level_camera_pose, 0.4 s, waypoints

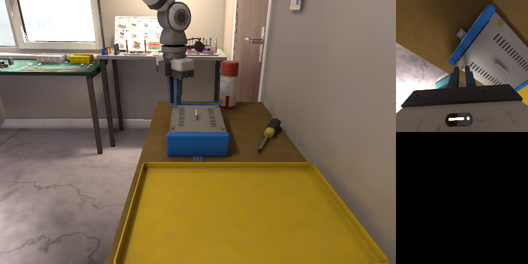R -63 250 775, -1 100 0, 69 0 -72, 14. Camera 332, 1 41 91, 100 -2 0
R484563444499600500569500428014

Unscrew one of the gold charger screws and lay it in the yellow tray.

R484566444
